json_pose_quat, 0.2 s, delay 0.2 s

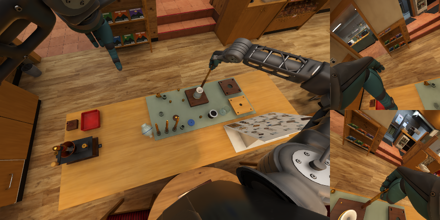R 496 -542 273, -1 1 -100, 85 -53 -1, 3, tips 15 38 124, 24 55 126, 6 57 126, -10 43 56. L 532 -39 564, 0 0 -100, -100 0 0, 96, tips 15 12 123, 21 -106 124, 4 -106 125, -13 -107 122. Head -31 67. Camera 210 -30 797, 33 -20 -92, -52 -86 0
{"right": {"position": [0.496, -0.542, 0.273], "rotation": [0.005, -0.875, -0.484, 0.001], "gripper": 0.003, "thumb": [0.015, 0.038, 0.124], "index": [0.024, 0.055, 0.126], "middle": [0.006, 0.057, 0.126], "ring": [-0.010, 0.043, 0.056]}, "left": {"position": [0.532, -0.039, 0.564], "rotation": [0.000, -0.707, 0.707, 0.000], "gripper": 0.096, "thumb": [0.015, 0.012, 0.123], "index": [0.021, -0.106, 0.124], "middle": [0.004, -0.106, 0.125], "ring": [-0.013, -0.107, 0.122]}, "head": [-0.541, 1.171]}

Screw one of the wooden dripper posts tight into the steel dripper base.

{"right": {"rotation": [0.003, -0.995, -0.099, -0.002], "gripper": 0.000, "thumb": [0.018, 0.051, 0.119], "index": [0.022, 0.047, 0.123], "middle": [0.006, 0.048, 0.121]}, "left": {"position": [0.531, -0.039, 0.564]}}
